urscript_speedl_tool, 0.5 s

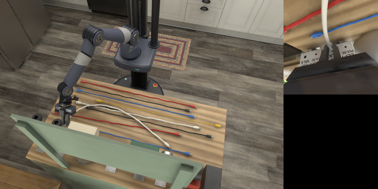R -469 1232 593, -14 84 -53, 97 0 -25, 16. Base. Camera 1288, -1 84 54, 100 1 0

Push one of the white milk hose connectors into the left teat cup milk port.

speedl(in_tool([-0.031, 0.000, 0.020, 0.00, 0.00, 0.00]), a=5)
rq_move(254)
set_base([0.000, 0.000, 0.000])
